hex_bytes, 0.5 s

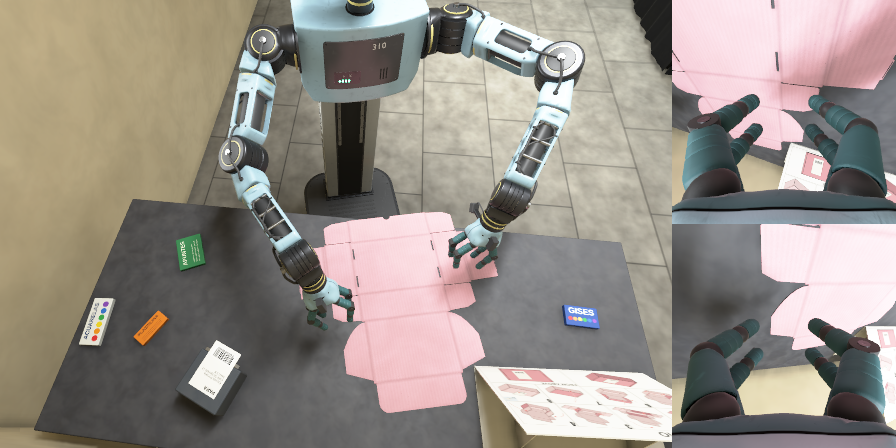R -25 938 246, 32 90 -30, 94 -26 24, 49, tips 19 -33 131, 19 33 131, -19 33 131, -19 -33 131. L 317 939 393, -24 93 -28, 96 26 7, 50, tips 19 33 131, 19 -33 131, -19 -33 131, -19 33 131. Base. Camera 1807, -2 88 47, 100 3 0

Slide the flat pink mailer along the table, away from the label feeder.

8027EF7FC7F77FF8038E38008008008008008008008008008008008008017ED7FF7F88018028D88008008008008008008008008008008008007F8A6C70D
